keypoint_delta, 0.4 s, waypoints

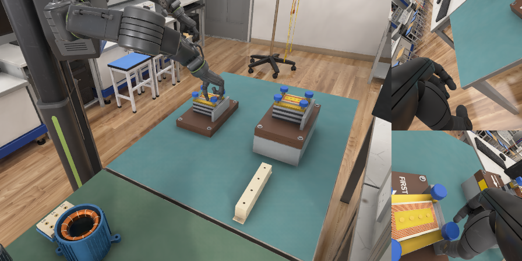R 50 503 903, -2 100 -5, 99 2 15, 20, tips 13 17 104, 13 62 106, 5 36 62, -8 34 55, -18 34 49. L -46 436 1366, 0 100 0, -96 0 28, 16, tips 14 -20 90, 14 -59 92, 5 -36 62, -8 -34 55, -18 -33 50. Base. Camera 617, -2 58 81, 100 3 0

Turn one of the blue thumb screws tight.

R497502494510501486497500533t500499500i500500500m500500500r500500500l500500501 L500500500504500499496500501t500500500i500501500m500500500r500500500l500500499 B500500500
